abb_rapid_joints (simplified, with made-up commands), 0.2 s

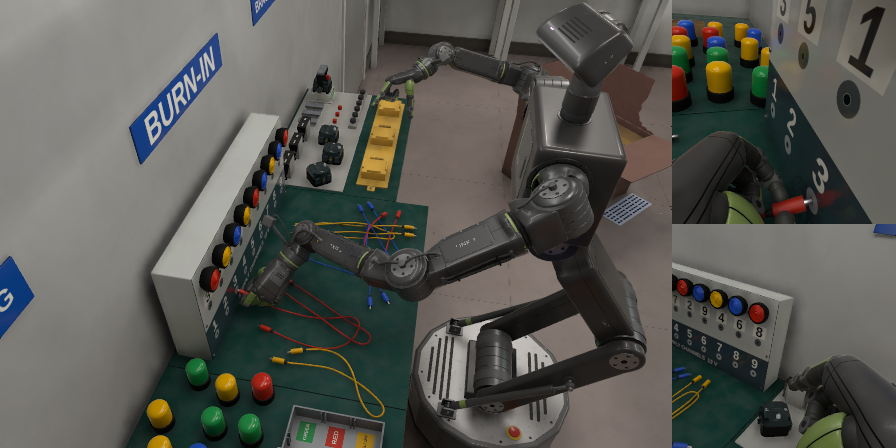R joints -5 70 16 110 106 -52 -2, 446 -326 235, 13 55 -83, 92 25 31, 72, tips 15 -12 123, 16 105 124, 6 44 75, -10 40 66, -21 39 60. L joints 59 22 -71 54 6 -76 151, 695 304 31, 68 5 -73, 5 -100 -2, 1, tips 17 -34 106, 19 -55 108, 6 -45 63, -10 -43 56, -22 -42 51. Torso joints 403. Base. Camera 282 1063 1030, 17 -72 -67, -97 -24 1
T_ROB_R: MoveAbsJ [-4.6,70.5,16.0,110.1,105.7,-52.3,-1.6], v10, fine, tool0;
T_ROB_R: g_MoveTo 72.0;
T_ROB_R: Set_thumb [15.1,-12.3,123.0];
T_ROB_R: Set_index [15.5,105.5,123.8];
T_ROB_R: Set_middle [5.9,43.9,74.6];
T_ROB_R: Set_ring [-9.9,40.1,66.4];
T_ROB_R: Set_little [-21.1,39.2,60.1];
T_ROB_L: MoveAbsJ [58.7,21.8,-70.7,54.2,6.3,-76.5,151.2], v10, fine, tool0;
T_ROB_L: g_MoveTo 0.7;
T_ROB_L: Set_thumb [16.5,-34.4,106.2];
T_ROB_L: Set_index [18.6,-55.5,107.9];
T_ROB_L: Set_middle [6.4,-44.6,63.2];
T_ROB_L: Set_ring [-10.3,-42.9,55.9];
T_ROB_L: Set_little [-22.0,-42.0,51.1];
Set_torso [403.3];
Set_base [0.0,0.0,0.0];

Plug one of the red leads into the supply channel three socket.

T_ROB_R: MoveAbsJ [-4.5,70.4,15.8,110.0,105.7,-52.2,-1.7], v10, fine, tool0;
T_ROB_R: g_MoveTo 71.9;
T_ROB_R: Set_thumb [14.9,-12.0,123.1];
T_ROB_R: Set_index [15.7,105.6,124.2];
T_ROB_R: Set_middle [5.9,43.9,74.5];
T_ROB_R: Set_ring [-10.0,40.4,66.4];
T_ROB_R: Set_little [-21.4,39.3,60.3];
T_ROB_L: MoveAbsJ [59.9,21.8,-72.2,54.3,7.7,-76.9,151.6], v40, fine, tool0;
T_ROB_L: g_MoveTo 0.0;
T_ROB_L: Set_thumb [20.5,-48.4,97.7];
T_ROB_L: Set_index [21.6,-42.5,100.4];
T_ROB_L: Set_middle [6.4,-44.7,63.2];
T_ROB_L: Set_ring [-10.1,-42.3,56.0];
T_ROB_L: Set_little [-21.5,-41.6,51.2];
Set_torso [404.3];
Set_base [0.1,0.0,0.0];
